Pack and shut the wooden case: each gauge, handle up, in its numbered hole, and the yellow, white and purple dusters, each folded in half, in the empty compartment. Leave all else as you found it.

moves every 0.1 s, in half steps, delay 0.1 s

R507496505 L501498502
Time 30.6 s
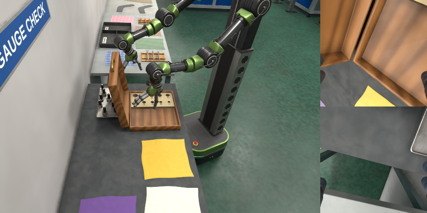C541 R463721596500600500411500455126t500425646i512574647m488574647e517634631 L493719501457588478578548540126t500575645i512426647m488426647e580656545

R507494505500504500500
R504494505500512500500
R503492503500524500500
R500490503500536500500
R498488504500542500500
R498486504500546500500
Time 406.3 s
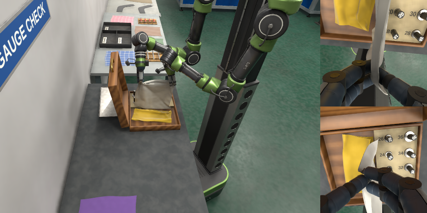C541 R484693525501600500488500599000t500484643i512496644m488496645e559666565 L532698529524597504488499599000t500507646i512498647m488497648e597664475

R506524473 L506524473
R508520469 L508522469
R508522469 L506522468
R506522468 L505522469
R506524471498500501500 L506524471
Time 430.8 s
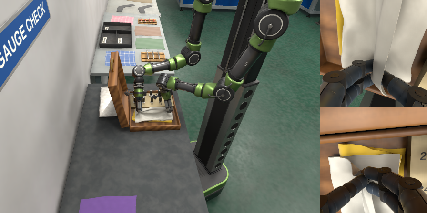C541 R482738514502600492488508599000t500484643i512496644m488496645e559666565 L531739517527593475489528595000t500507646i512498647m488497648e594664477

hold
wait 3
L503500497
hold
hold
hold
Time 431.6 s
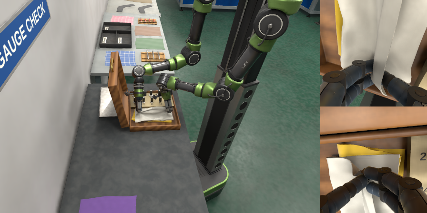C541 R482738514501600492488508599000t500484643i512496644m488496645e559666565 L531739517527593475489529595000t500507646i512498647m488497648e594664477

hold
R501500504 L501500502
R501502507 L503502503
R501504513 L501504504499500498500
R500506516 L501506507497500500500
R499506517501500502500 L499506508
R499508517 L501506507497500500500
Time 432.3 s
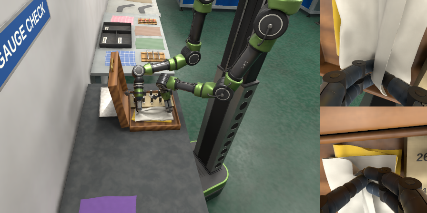C541 R482739516502600492488508599000t500484643i512496644m488496645e559666565 L531740518528593474489530595000t500507646i512498647m488497648e593663478

R499506514 L501506507497500500500
R501506513503500500500 L501504507497500500500
R499504511 L501504504
R499502508 L503504503
hold
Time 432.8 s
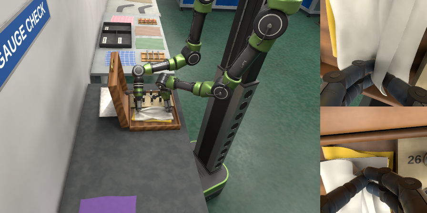C541 R482740519501600493488507599000t500484643i512496644m488496645e559666565 L530742519528592473489531594000t500507646i512498647m488497648e591663479

R503500503
hold
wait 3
Ri500489494m500488493 Lt500479488i500517491m500519490
Rt500511496i500498497m500497497 Lt500489493i500507495m500509494
Rt500501500i500514501m500514501 Lt500508498i500489499m500490498
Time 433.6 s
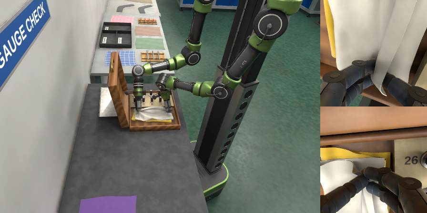C541 R481741520501600493488507599000t500484643i512496644m488497645e559666565 L530742519528592473489531594000t500507645i512498647m488496648e591663479

Rt500493502i500524502m500520501 Lt500517500i500475501m500480499
Rt500490503m500520502 Lt500519501i500477500
Rt500491502i500517502m500518502 Lt500519501i500480500m500480500
Rt500496501m500511501 Lt500511500i500490499m500488500
Rt500499500 Lt500505500i500495500m500493500
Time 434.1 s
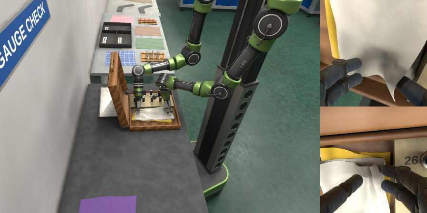C541 R481741520501600493488507599028t500476646i512521647m488521647e559666565 L530742519528592473489531594039t500529645i512472646m488473646e591663479

hold
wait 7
R502498499 L501498502
R502492499 L501490502
R502484499 L501482504
R503474500 L501470504
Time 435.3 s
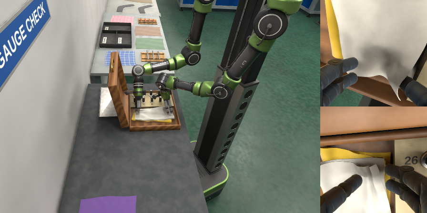C541 R481740519501600493488507599030t500476646i512523647m488523647e559666565 L530741520528592473489531594042t500530645i512471646m488471646e591663479

R504466499 L502462509
R504462499 L502456511506500500500
R504462499 L499454514511500501500
R507462496 L499456511515500502500
R510462494503500500500 L498458507518500503500
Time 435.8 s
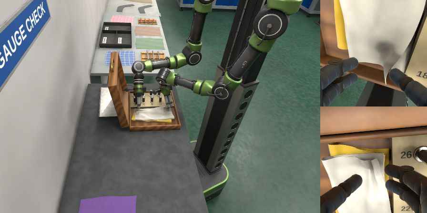C541 R482733519501600493488507599030t500476646i512523647m488523647e560666566 L530733522527593476489527595042t500530645i512471646m488471646e592663479

R513462491506500500500 L502462496518500503500
R515464492 L502464487517500501500
R515464492506500500500 L503466482517500501500
R515464492 L504466480517500501500
R515462492504500502500 L503468479518500503500
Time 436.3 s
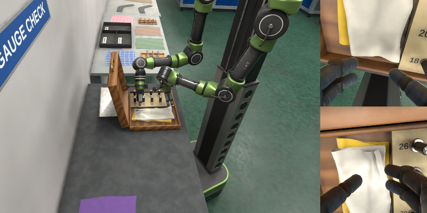C541 R484725518501600497487503599030t500476646i512523647m488523647e563666567 L530724521526596490488513598042t500530645i512471646m488471646e597664475

R515464492504500502500 L503468479518500503500
R515466492 L504470480517500501500
R512470492504500499500 L504474483514500501500
R509474495 L504478489511500501500
R506482498 L503484492508500501500
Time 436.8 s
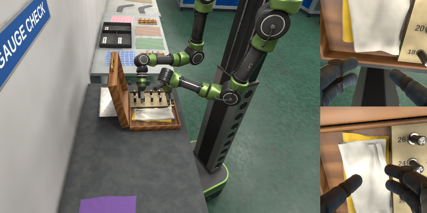C541 R487718516500600500488500599030t500476646i512523647m488523647e564666567 L530718517524597502488501599042t500530645i512471646m488471646e601665472

R504488499
hold
L502498499
hold
hold
B501503500
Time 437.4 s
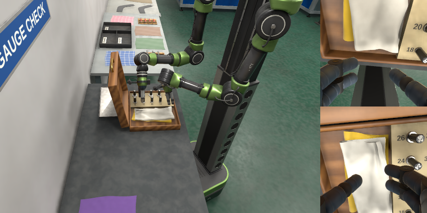C541 R487717516501600500488500599030t500476646i512523647m488523647e564666567 L530717516524597504488499599042t500530645i512471646m488471646e601665472

B505512500
B509526500
B514538499
B518548499
B520554499
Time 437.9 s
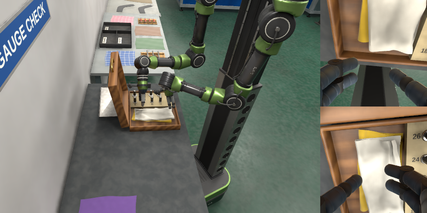C541 R489717501501600500488501599030t500476646i512523647m488523647e566666551 L532717501524597503488499599042t500530645i512471646m488471646e604665455

B521557499
B521555499
R501500507 B519550500
B515542500
B511531500
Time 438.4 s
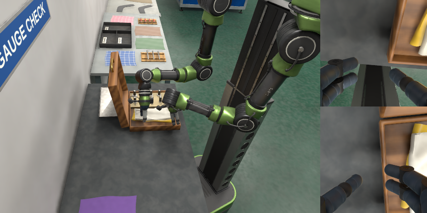C541 R493717470501600500488500599030t500476646i512523647m488523647e570666522 L536717470524597504488499599042t500530645i512471646m488471646e607665426

B507519500
B504508500
B506507500
B512514500
B521524499
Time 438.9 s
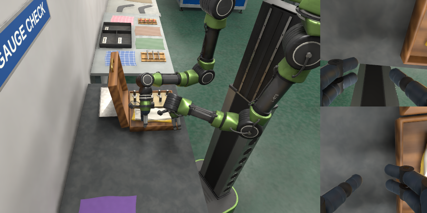C541 R493717464501600499488501599030t500476646i512523647m488523647e570666513 L536717464524597503488500599042t500530645i512471646m488471646e607665417

B528532499
B534539500
B539544500
B542548500
B543549500
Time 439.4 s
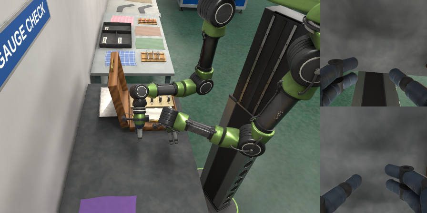C541 R486717434501600500488500599030t500476646i512523647m488523647e563666485 L529717434524597504488499599042t500530645i512471646m488471646e600665390

B543549500
B541547500
B538544500
B534539500
B529533500
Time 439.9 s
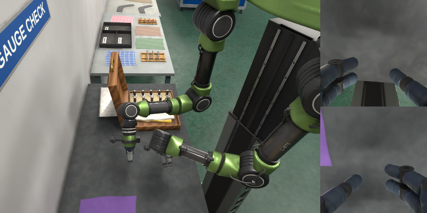C541 R479717403501600500488500599030t500476646i512523647m488523647e556666454 L522717403524597504489499599042t500530645i512471646m488471646e593665358

B522525500
B515516500
B507508500
hold
hold
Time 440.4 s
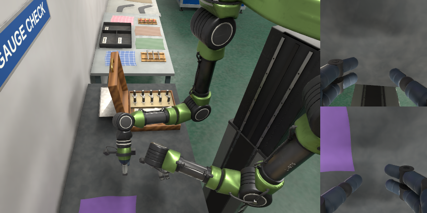C541 R476717392501600500488500599030t500476646i512523647m488523647e554666444 L519717392524597504489499599042t500530645i512471646m488471646e590665348

hold
hold
hold
hold
hold
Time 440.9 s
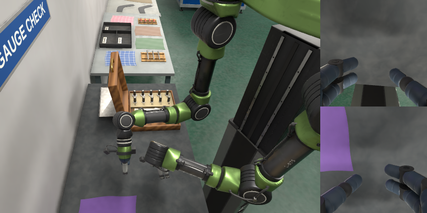C541 R476717393501600500488500599030t500476646i512523647m488523647e553666444 L519717393524597504489499599042t500530645i512471646m488471646e590665348

hold
hold
hold
hold
hold
